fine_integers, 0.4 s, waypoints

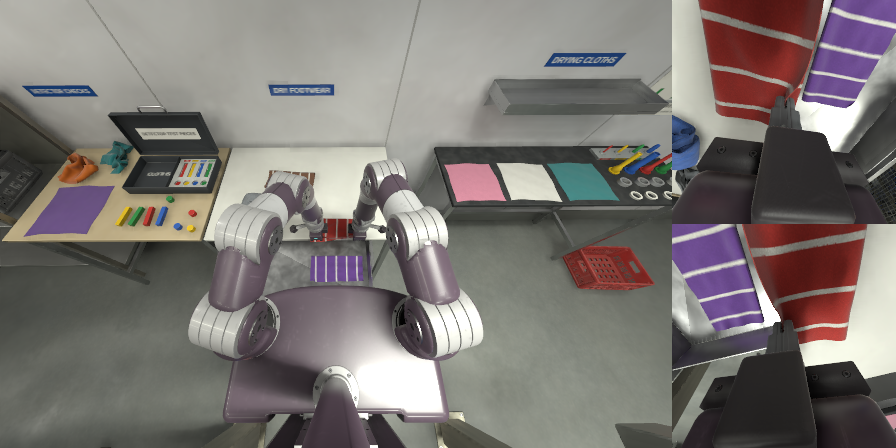R 459 -92 884, 13 3 -99, 99 0 13, 3. L 460 76 881, 11 -3 -99, -99 0 -11, 2. Base. Head 0 60. Camera 11 0 1779, 50 0 -87, 0 -100 0
45945,-9184,88388,21675,21741,1746,308,46040,7617,88131,-21817,21783,-1539,196,0,0,0,-9,10483

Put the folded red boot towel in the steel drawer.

44935,-9195,88416,21696,21767,1726,290,44986,7629,88166,-21819,21789,-1527,26,-13,2,0,-6,10482
